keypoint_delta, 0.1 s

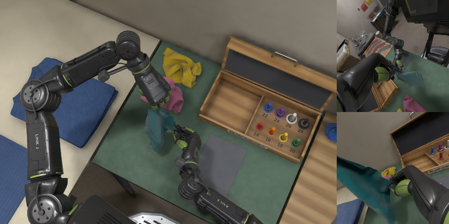R -35 1370 440, -61 42 67, 73 -2 68, 0, tips 16 46 123, 24 54 126, 5 49 125, -13 47 122, -28 49 110. L -96 1183 465, 1 100 -1, -61 2 79, 0, tips 15 -56 120, 24 -57 127, 5 -39 121, -13 -47 122, -27 -49 109. Base. Camera 2371, -4 94 35, 100 4 0

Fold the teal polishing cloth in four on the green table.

R510472499493519477496518486t505531482i495479490m500491495r500500500l500501500 L485505504500499499500499499t505477486i495525488m501502499r500499500l500499500
